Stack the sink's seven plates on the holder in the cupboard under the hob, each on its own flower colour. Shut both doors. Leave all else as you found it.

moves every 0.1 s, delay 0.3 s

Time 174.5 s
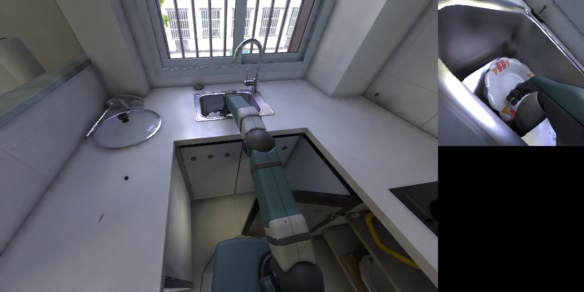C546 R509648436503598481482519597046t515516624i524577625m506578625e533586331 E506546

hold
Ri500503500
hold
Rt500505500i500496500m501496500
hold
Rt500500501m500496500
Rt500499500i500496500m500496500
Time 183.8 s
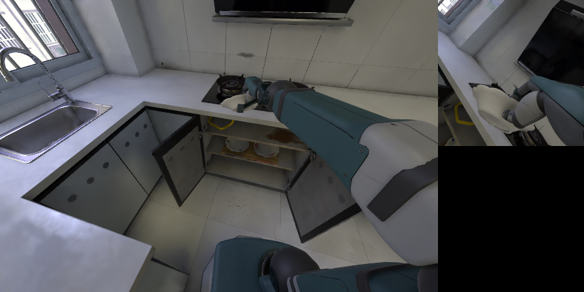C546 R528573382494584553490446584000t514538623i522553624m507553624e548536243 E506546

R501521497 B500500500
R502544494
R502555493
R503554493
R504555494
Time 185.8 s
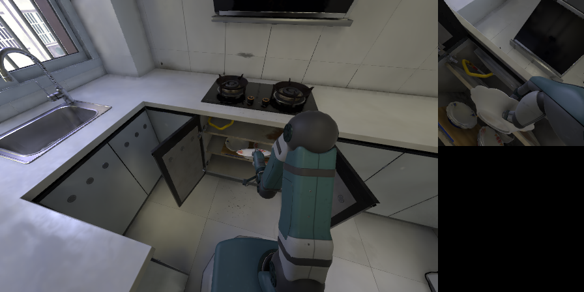C546 R553664380506567574506426567000t514538623i522552624m507553624e552561316 E506546

R531540521512506498500i498490496m496488492
R531537526512506498500
R531532531511505498500
R530528535510505497500
R527524537509504497500
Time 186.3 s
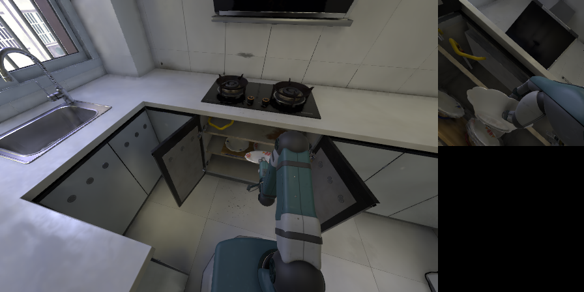C546 R569686390516551584510414550000t515538623i524552624m508553624e562594334 E506546

R524520537508503498500
R519514537506502499500
R516510538
R513507539502501499500
R512506540
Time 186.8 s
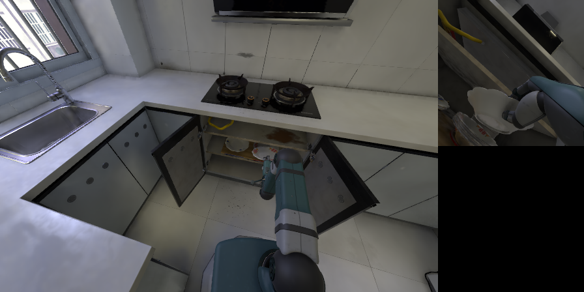C546 R583698409523538590509407537000t514538623i524552625m507553624e568617337 E506546

R510506540501500500500
R509505539
R507505532500500500500
R506504525498500500500
R504505519495500501500t502516495i497490495
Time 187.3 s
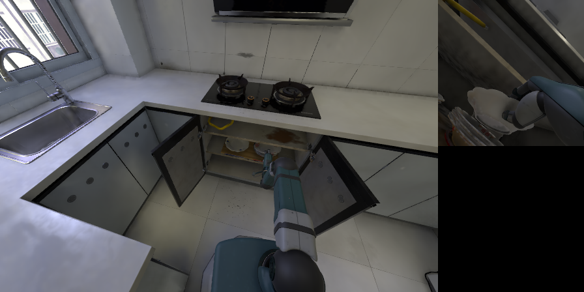C546 R589703429524536590509407535000t514538623i524552625m507553624e569629336 E506546

R503507516492500502500
R501509510491500503500
R500508505491500503500
R500508502491500502500
R500508501492500502500
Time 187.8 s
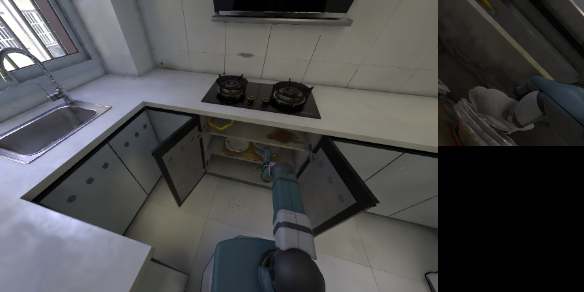C546 R591708438523546586512411544000t515538623i524552624m507553624e568633336 E506546

R500505501495500501500
hold
Rt502518493m498491494
hold
R500499500500500500500t501514495i498493497m500493496
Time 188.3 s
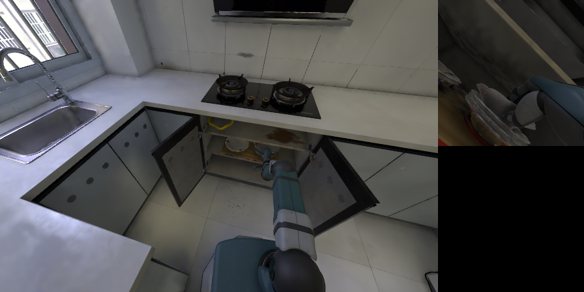C546 R591712439521556580514417554000t515537624i524551624m507551623e568630336 E506546

R500498499499500500500t500505499i499498499m502497498
R499497499t500499500i500501500m502501500
R499496498t500497500i500503500m501503500
R499497497499500500500t500496500i501505500m500505500
R498497492t500495500i501509501m500509502
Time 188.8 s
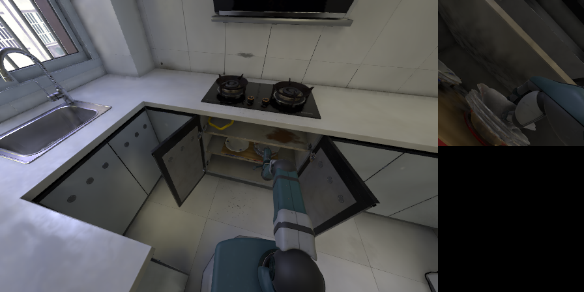C546 R591712438521557580514418555002t515535624i524552624m506552623e568629336 E506546

R497498488t500497499i500508501m500508502
R496498486t500498499m500506502
R496499485i500503501
R496498484
R496496484i500501500m500501500
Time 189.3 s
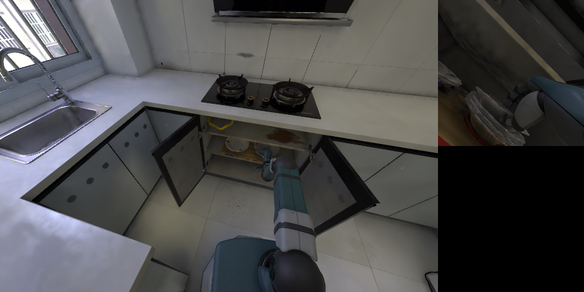C546 R590710434521557579514418555018t515529624i524562625m507561625e568625337 E506546

R494491477t500502501
R492487470t500503501
R490483464499500501500
R490480463498500501500t500502500
R490475464498500501500
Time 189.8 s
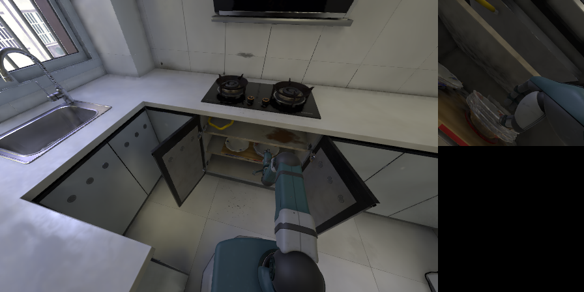C546 R587707423521557579514418555020t515528625i524563625m507563625e569616337 E506546

R489472466497500500500
R488467467497499501500
R488462467496499501500
R489459468495499501500
R489457469495499501500
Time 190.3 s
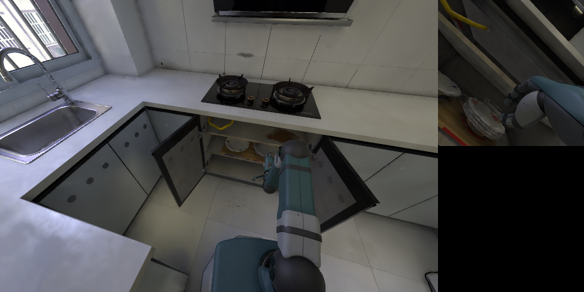C546 R581693404520561577515421559018t515530625i524563625m507563625e567596334 E506546

R489456471495499501500
R489454473495499501500
R490452476495499501500
R490451479495499502500
R491450483495499502500
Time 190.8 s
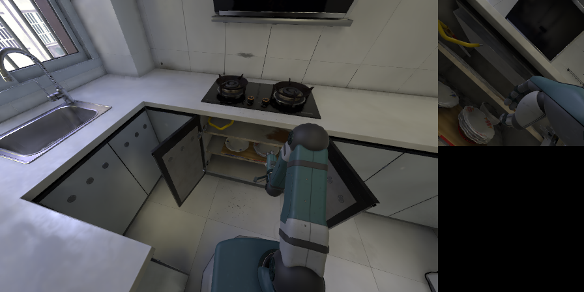C546 R575671388518568571516426566018t515530625i524563625m507563625e563569320 E506546

R491448487496499501500
R492447490496499501500
R493447493496499501500
R493446496496499501500
R493446498496498500500
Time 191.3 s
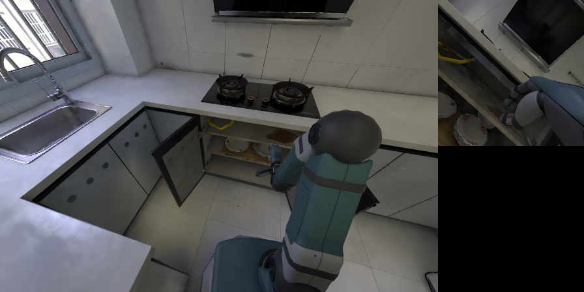C546 R571645379515574566516432572018t515530625i524563625m507563625e555544291 E506546

R493446499496498500500
R494446500497499501500
R494446500497499501500
R494450499497499501500
R496468499498499500500
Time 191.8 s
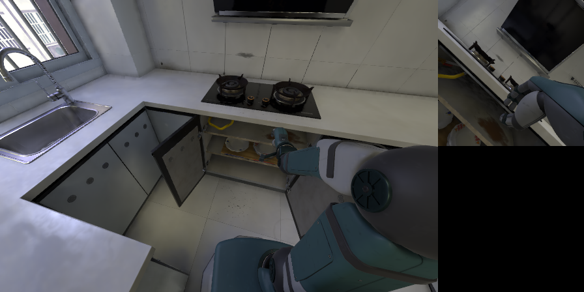C546 R567617378512578561515437577018t515530625i524563625m507563625e548535259 E506546

R498488500
R500499501499500500500
hold
hold
hold
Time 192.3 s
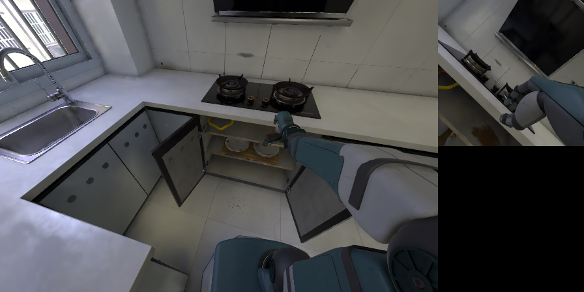C546 R566603377511580559514440579018t515530625i524563625m507563625e545535247 E506546

hold
B501500502
B506500508
B512500517
B519500526
R499500500 B525501534
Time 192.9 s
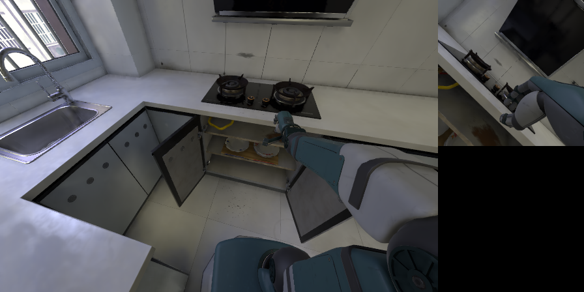C546 R566603378511580559514440579018t515530625i524563625m507563625e545535248 E506546

B531501543
R499501501500500500500 B536502550
B541502557
B545503564
B549503569
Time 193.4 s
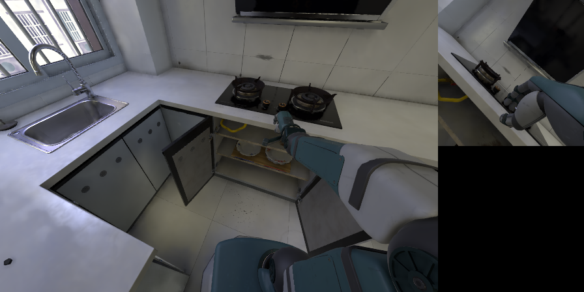C546 R565603378511580559514440579018t515530625i524563625m507563625e545535248 E506546

B553504574
B556504577
R499500500 B558504581
B560505583
B561505586
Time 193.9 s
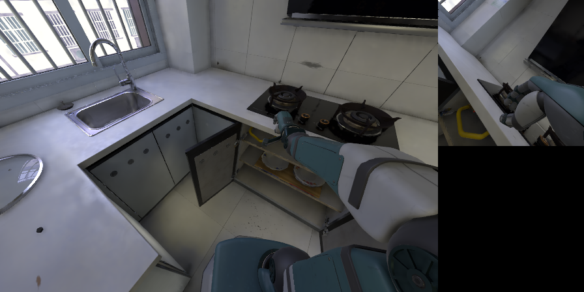C546 R565603378511580559514440579018t515530625i524563625m507563625e545535248 E506546

R499500501500500500500 B560505584
B559505582
B558505581
R500500500 B556505578
B554504574
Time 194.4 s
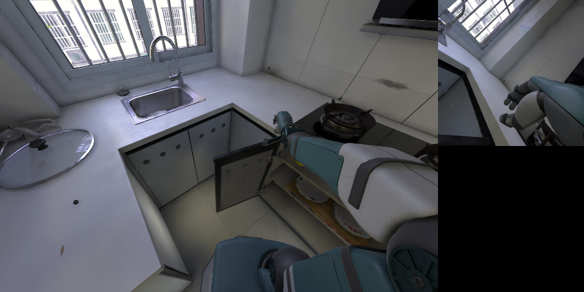C546 R565603378510580559514440579018t515530625i524563625m507563625e545535248 E506546

B550504569
B546504564
B542503559
B537503550
B531502542
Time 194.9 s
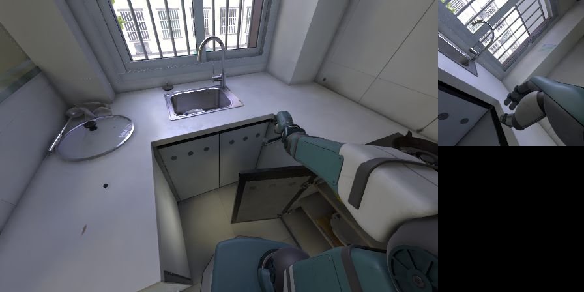C546 R565603378511580559514440579018t515530625i524563625m507563625e545535248 E506546

R500499499 B525502533
R501499499 B519501524
B513501516
R501500499 B507501508
hold
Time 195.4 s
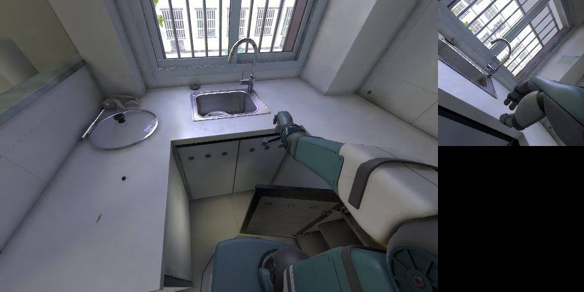C546 R565603378511580559514440579018t515530625i524563625m507563625e545535247 E506546

hold
hold
R500500500500500500500
hold
hold
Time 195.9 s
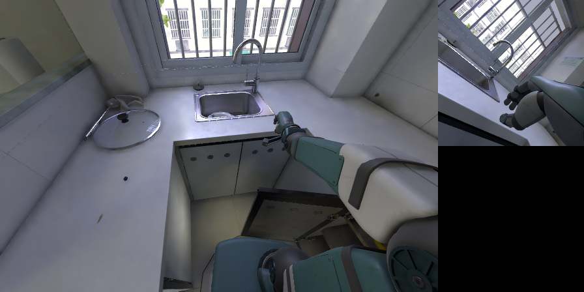C546 R566603378511580559514440579018t515530625i524563625m507563625e545535248 E506546

hold
hold
R498500503t500499500i500501500m500501500 B500500500
R489499519496497501500t500487500i500513500m500513500
R479498536492494502500t500486500i500514500m500514500
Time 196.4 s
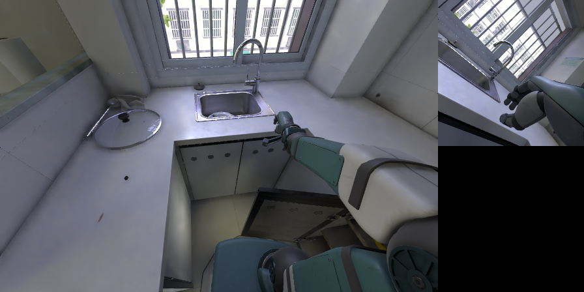C546 R566603377511580559514440579018t515530625i524563625m507563625e545535248 E506546

R472498545490493503500
R469497545490493503500
R466497543491493503500
R464497542491493502500
R461497541491493502500
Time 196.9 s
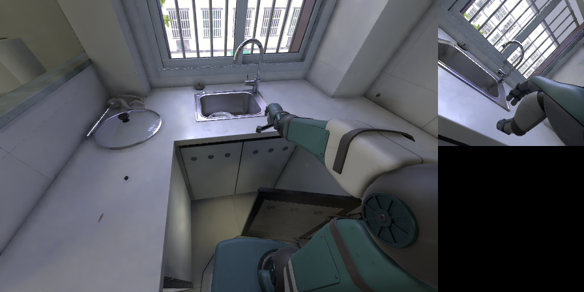C546 R555602394503587548509451587045t515517625i524577625m507577625e547535263 E506546

R460498539491494502500
R459499537490494502500
R458501536490494501500
R457503536490494501500
R456506534489495501500
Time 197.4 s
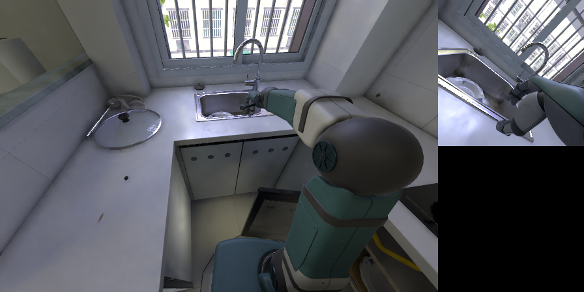C546 R536602414496595532500468595046t515516625i524577625m507577625e546540284 E506546

R458511533487496501500
R461517532485497501500
R469526528484499500500
R477532522484501500500
R486535514487501500500
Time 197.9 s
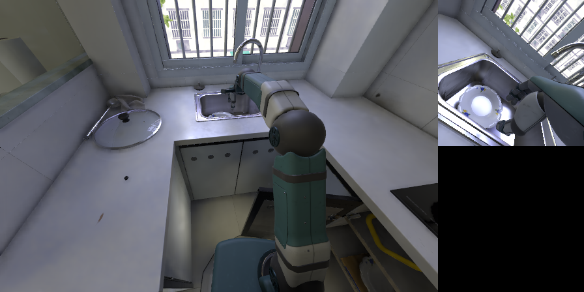C546 R515607431493599508492491599046t515516625i524577625m507577625e538557311 E506546

R491536507490501499500
R495535502493500499500
R498535499494500499500
R500534497495500499500
R501532497496500500500
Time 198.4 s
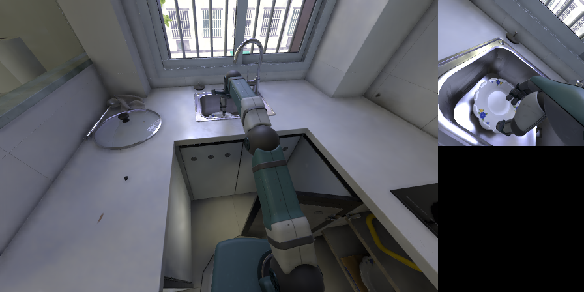C546 R507625437494599486493514599046t515516625i524577625m507577625e533582329 E506546

R501521498
hold
R500499500500500500500
hold
hold
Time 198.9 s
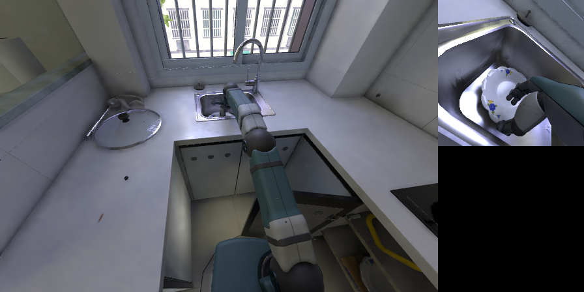C546 R507638435495598480494520598046t515516625i524577625m507577625e532584330 E506546

hold
hold
hold
R501509500
R502518500499501500500
R502521499498501500500
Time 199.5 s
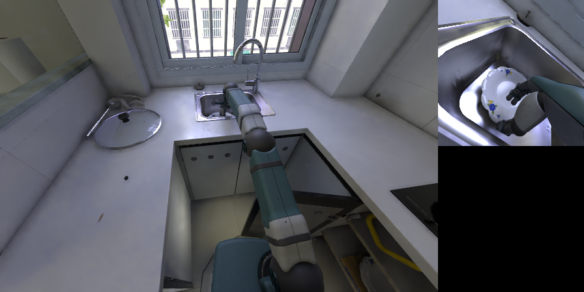C546 R507638435495598480494520598046t515516625i524577625m507577625e532585331 E506546

R501518499
R500515500499500500500
R500514500
R500512501
R500509502
